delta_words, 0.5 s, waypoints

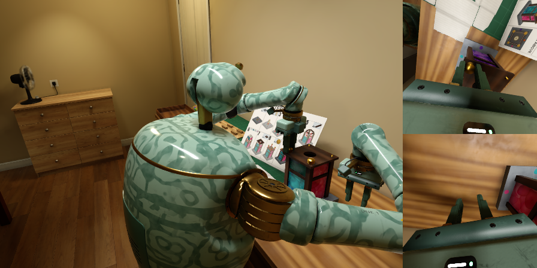R 450 518 643, 1 100 -1, -65 2 76, 33. L 306 437 861, 0 100 2, 84 -1 55, 23. Base. Camera 660, -2 39 92, 100 6 0

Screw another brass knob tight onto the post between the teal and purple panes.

R right 0 L left 2 down 1 near 1 tipaway 1 ccw 64 open 11 B500500500
